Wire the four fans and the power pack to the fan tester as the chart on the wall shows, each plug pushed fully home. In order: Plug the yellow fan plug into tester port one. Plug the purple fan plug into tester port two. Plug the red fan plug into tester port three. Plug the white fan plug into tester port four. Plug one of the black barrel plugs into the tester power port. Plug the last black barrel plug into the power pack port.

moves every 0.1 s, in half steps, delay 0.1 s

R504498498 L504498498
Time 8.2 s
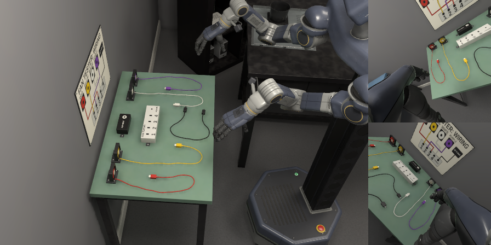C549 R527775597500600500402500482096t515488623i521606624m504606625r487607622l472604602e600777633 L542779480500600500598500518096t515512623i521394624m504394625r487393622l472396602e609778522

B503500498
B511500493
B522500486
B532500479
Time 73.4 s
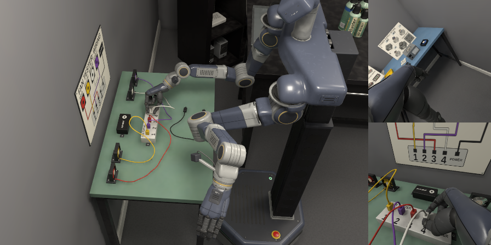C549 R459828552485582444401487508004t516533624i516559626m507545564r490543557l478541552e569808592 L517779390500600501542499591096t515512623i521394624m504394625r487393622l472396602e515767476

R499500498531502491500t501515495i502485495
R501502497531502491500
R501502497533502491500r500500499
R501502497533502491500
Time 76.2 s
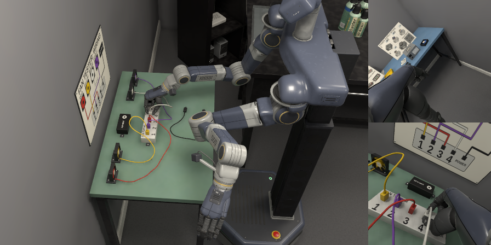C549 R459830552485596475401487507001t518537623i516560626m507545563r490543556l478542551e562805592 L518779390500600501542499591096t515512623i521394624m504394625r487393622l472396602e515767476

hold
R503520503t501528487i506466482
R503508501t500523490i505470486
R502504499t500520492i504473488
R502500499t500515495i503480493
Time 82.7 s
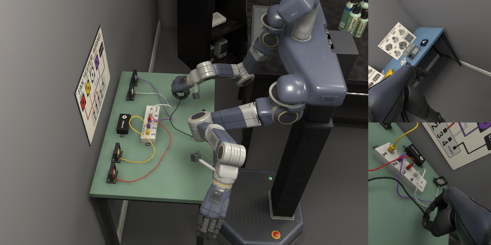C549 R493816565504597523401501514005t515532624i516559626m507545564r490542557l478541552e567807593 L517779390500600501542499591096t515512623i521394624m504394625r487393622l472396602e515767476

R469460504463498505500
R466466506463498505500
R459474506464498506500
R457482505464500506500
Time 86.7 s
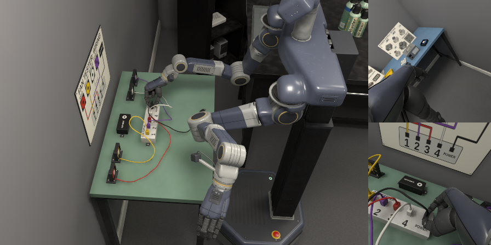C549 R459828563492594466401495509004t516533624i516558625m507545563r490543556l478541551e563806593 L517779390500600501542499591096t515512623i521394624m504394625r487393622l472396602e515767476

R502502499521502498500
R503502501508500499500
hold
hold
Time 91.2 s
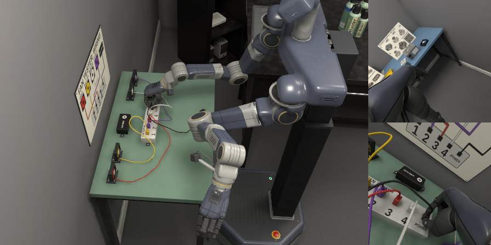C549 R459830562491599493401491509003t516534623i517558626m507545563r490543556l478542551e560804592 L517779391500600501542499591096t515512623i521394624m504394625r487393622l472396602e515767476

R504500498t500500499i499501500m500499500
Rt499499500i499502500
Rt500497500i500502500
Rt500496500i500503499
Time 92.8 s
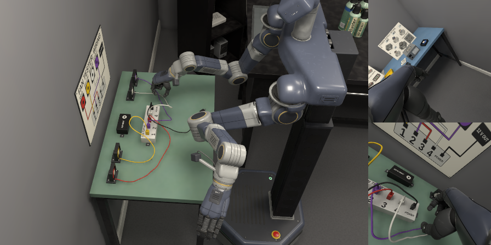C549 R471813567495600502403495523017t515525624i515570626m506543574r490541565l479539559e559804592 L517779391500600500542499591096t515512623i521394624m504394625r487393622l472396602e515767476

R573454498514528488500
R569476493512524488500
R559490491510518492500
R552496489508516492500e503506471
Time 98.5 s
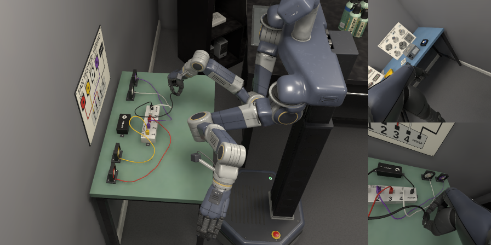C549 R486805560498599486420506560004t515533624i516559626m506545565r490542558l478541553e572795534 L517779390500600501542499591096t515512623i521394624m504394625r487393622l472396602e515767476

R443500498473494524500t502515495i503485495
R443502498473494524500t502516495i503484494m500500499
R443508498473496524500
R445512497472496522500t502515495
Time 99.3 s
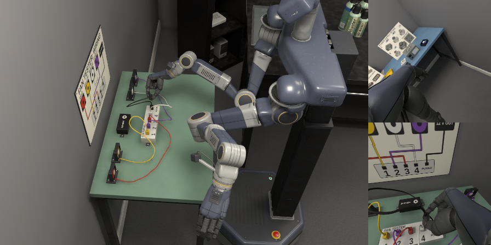C549 R458808556469579448414501552004t515533624i516559626m506545563r490543556l478542551e563795539 L517779390500600501542499591096t515512623i521394624m504394625r487393622l472396602e515767476

R464554497488498512500
R478558498
R490546498
R499532498
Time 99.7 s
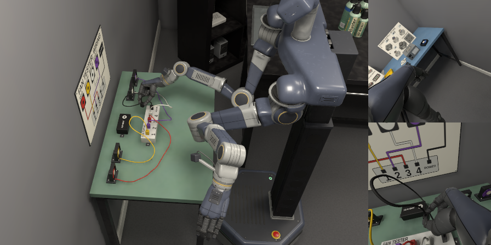C549 R449819555464570439413499549004t515533624i516559626m506545563r490543556l478542551e562797543 L517779390500600501542499591096t515512623i521394624m504394625r487393622l472396602e515767476

R503516501500502500500t502513496i502485495
Rt501509498i501490497
Rt501507498i501491497m500500501r500500501l501500501
Rl501499501
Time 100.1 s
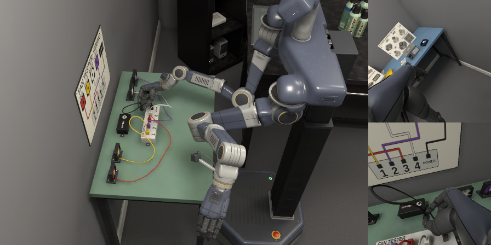C549 R449823555464570439414499550004t515533624i516559626m506545563r490543556l478542551e562798544 L517779390500600501542499591096t515512623i521394624m504394625r487393622l472396602e515767476

Rt501508498m500500502
Rr500499501
hold
hold
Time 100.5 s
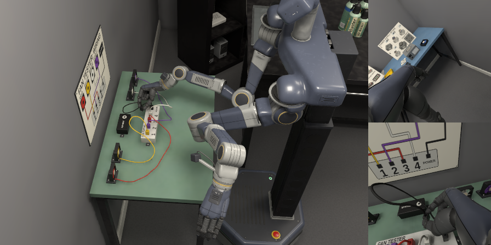C549 R449823555464571439414499550005t515532625i516559626m506545565r490543557l479541552e562798544 L517779390500600501542499591096t515512623i521394624m504394625r487393622l472396602e515767476

hold
hold
hold
R488498498498500501500
R474498495497500503500
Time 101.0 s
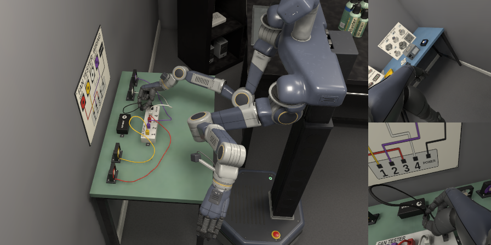C549 R449823555464570439414499550005t515532625i516558626m506545565r490542557l479541552e562798544 L517779390500600501542499591096t515512623i521394624m504394625r487393622l472396602e515767476

R460496493
R452496489497500503500e456470494
R450498490t501509498i501491497l500500501
R452500489497502503500t501511497i501489496m500500499r500501500l500501500
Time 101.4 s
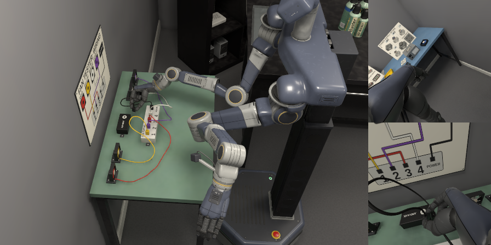C549 R439823553462568437413498550005t515532625i516558626m506545565r490542558l479541552e555794544 L517779390500600501542499591096t515512623i521394624m504394625r487393622l472396602e515767476

R459502491497502503500t502513497i502488496r500501499
R466506492497502503500t501514496i502486496l500501499
R479508496t502515495i503485495m500500499l500500499
R491510499t502516495i503483494r500500499
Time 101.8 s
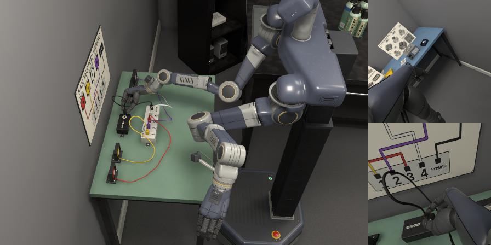C549 R430824550460566436414497551004t514533625i516558626m506545564r490543557l478542552e547789545 L517779390500600501542499591096t515512623i521394624m504394625r487393622l472396602e515767476

R500510500502500504500t502514496i502485495m500500499
R503510501t501510497i500489496
R503510501501500502500t501508498i500491497
R503508501m500500501r500500501l501500501
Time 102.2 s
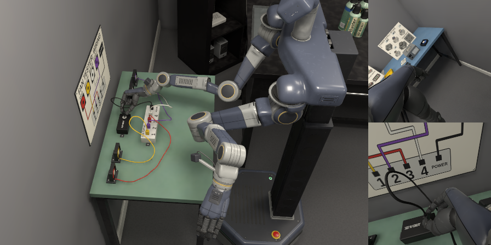C549 R429826550459566437414496551004t514533625i516558626m506545563r490543556l478542551e547790546 L517779390500600501542499591096t515512623i521394624m504394625r487393622l472396602e515767476

R504508500m500500502
R503506501502500499500l501499501
R502502499512500493500t501510498i502490497
R501498497524502486500t501512497i502489496
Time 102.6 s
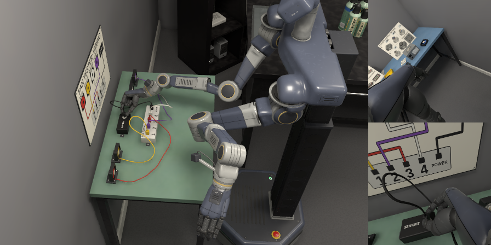C549 R429828550460567438414495551005t515532625i516558626m507545565r490543557l479541552e547790547 L517779390500600501542499591096t515512623i521394624m504394625r487393622l472396602e515767476

R500498496527502482500t501513497i502487496m500500499l500501499
R500498496529502481500t501514496i502486495m500500498r499500499
R501500497529502481500t501516495i502484495
R501500497528500480500t502517495i503483494
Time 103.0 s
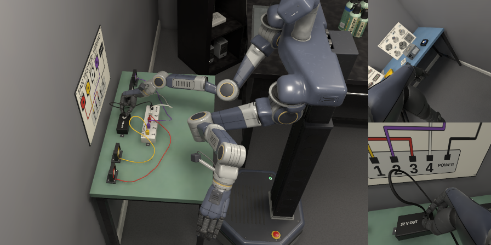C549 R429827550468583455414495551004t515533625i516558626m507545564r490543557l478542551e545785542 L517779390500600501542499591096t515512623i521394624m504394625r487393622l472396602e515767476

R501500497528500480500r500501499
R502502499529502481500t501517494
R502502499529502481500i502482493
R502502499527502482500
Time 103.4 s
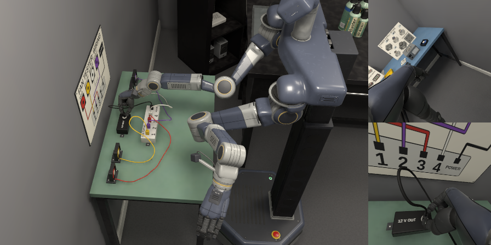C549 R429827549481595474414496551004t515533625i517558626m507545563r490543556l478542551e541779541 L517779390500600501542499591096t515512623i521394624m504394625r487393622l472396602e515767476

R503502501519500488500
R503502503507500495500
hold
hold
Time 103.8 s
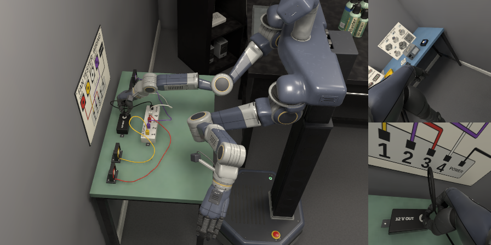C549 R429828550487598485414497551001t514535624i516556626m507545563r490543556l478542551e537776542 L517779390500600501542499591096t515512623i521394624m504394625r487393622l472396602e515767476

hold
hold
hold
hold
R499502498512500493500t503520493i503480492
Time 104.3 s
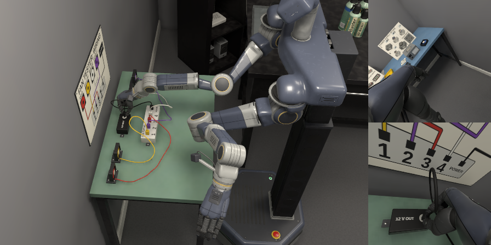C549 R429828550487598485414497551002t514534624i516556626m507545563r490543556l478542551e537776542 L517779390500600501542499591096t515512623i521394624m504394625r487393622l472396602e515767476

R497504493522500486500t505531486i506469484m500500501r500499501
R498508496515500489500t506539481i508462478
R502510499505500496500t506539480i508462477r500500499
R507512501502500499500m500500499r500501499
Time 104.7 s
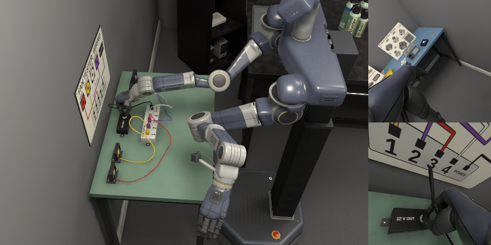C549 R428828549493600496414496551002t513534624i516557626m507545564r490542557l478542551e533772544 L517779390500600501542499591096t515512623i521394624m504394625r487393622l472396602e515767476

R508514503501500502500
R506516504501500502500
R504518505
R504520505
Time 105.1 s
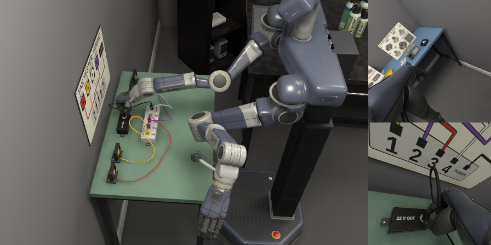C549 R428828549491600496414494551002t512534624i516557626m507545563r490543556l478542551e534774544 L518779390500600501542499591096t515512623i521394624m504394625r487393622l472396602e515767476

R503522503
R505524502500500500500
R505520502501500502500
R509522501
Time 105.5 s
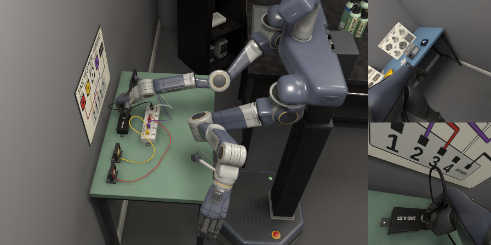C549 R428830549491600497414494551001t509535623i517557626m507545563r490543556l478542551e534774545 L517779390500600501542499591096t515512623i521394624m504394625r487393622l472396602e515767476

R510524502
R508526503502500499500
R508528503502500499500
hold
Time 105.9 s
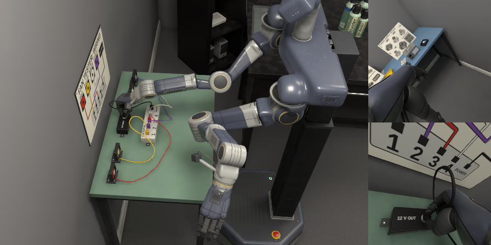C549 R428830549489599498414491551000t508536623i517558626m507545563r490543556l478542551e535775545 L518779390500600501542499591096t515512623i521394624m504394625r487393622l472396602e515767476

hold
R505516502t511535484i507463479
R504508500t510529488i506468484
R503502501t509525490i504472487
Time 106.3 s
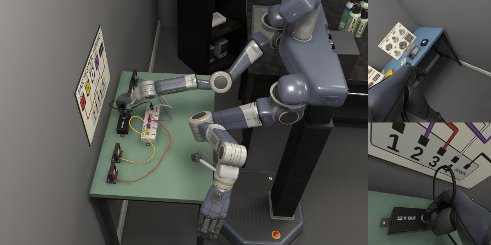C549 R428830549489599498414491551000t508536623i517558626m507545563r490543556l478542551e535775545 L518779390500600501542499591096t515512623i521394624m504394625r487393622l472396602e515767476

R504500500t509524491i504474488
R504500500t508517495i503482493m500500502r500499502l500499501
Rt507502499i500498497m500499507r500499503l501497503
Rt506491501i498509499r500498508l501498507
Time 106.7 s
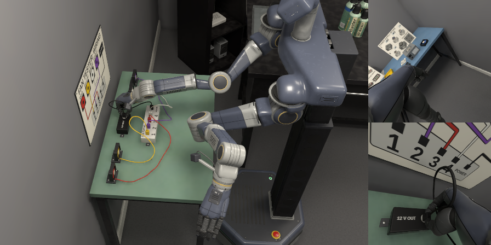C549 R428830549490599498414492551002t509535624i517558626m507545564r490543557l478541552e535775544 L517779390500600501542499591096t515512623i521394624m504394625r487393622l472396602e515767476

Rt506490501i498511499m500498508r500498507
Rt505490501i498511500m500498504l500500504
Rt502495500i499505500m500499503r500499503l500500502
Rt500499500i499500500m500501502r500500502
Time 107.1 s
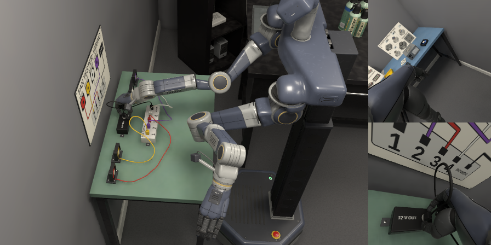C549 R428830548490599498414492551017t516524625i515570625m507542572r490540565l479539558e535775544 L517779390500600501542499591096t515512623i521394624m504394625r487393622l472396602e515767476

R503496503498498501500
R502496504496488500500i500499500e502496495
R502496504491478499500
R502494504489474500500
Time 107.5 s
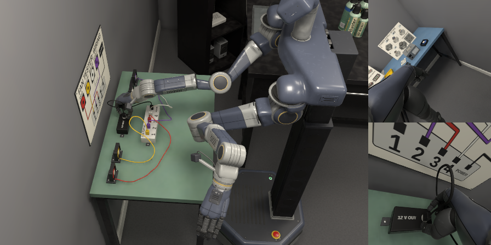C549 R428830548490599496412493547017t515524625i515569625m507543574r490540566l479539559e535775543 L517779390500600501542499591096t515512623i521394624m504394625r487393622l472396602e515767476

R502496506491474499500
R503496507491474499500
R502494506489474500500
R502496504491476499500
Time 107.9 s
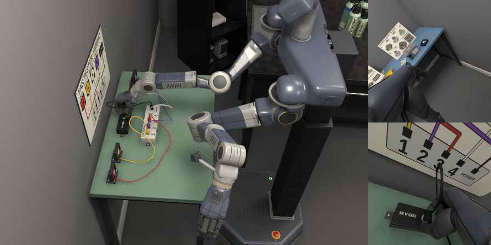C549 R428829549493599486404497527017t515524625i515569625m507543574r490540566l479539559e535775544 L517779390500600501542499591096t515512623i521394624m504394625r487393622l472396602e515767476

R502496504494482500500
R503498503496490500500
R503498503
hold
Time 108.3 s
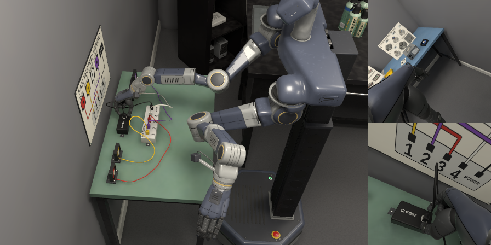C549 R428829549495598481401498516017t515524625i515569625m507543574r490540566l479539559e534774545 L517779390500600501542499591096t515512623i521394624m504394625r487393622l472396602e515767476

Rt500505500i500497500
Ri500496500
Rt500505500i500496500
Rt499505500i500496500
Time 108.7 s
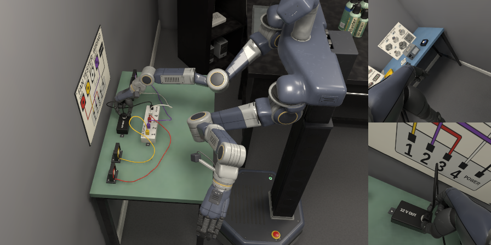C549 R428828549495598481401498516013t515528625i515567625m507543574r490540566l479539559e533774545 L517779390500600501542499591096t515512623i521394624m504394625r487393622l472396602e515767476

Ri500496500
Rt500505500i501496500
Rt500500499i500495500
Ri500496500
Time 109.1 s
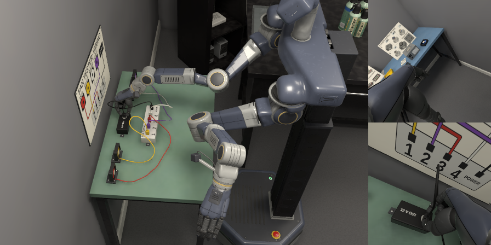C549 R428829549495598481401498516006t515532625i515562625m507543574r490540566l479539559e533774545 L517779390500600501542499591096t515512623i521394624m504394625r487393622l472396602e515767476

Rt500499500
Rt501507499i501496499r500500499
Rt501513497i501491496m500500497r500500497l500500498
Rt501517495i502487495l501500497
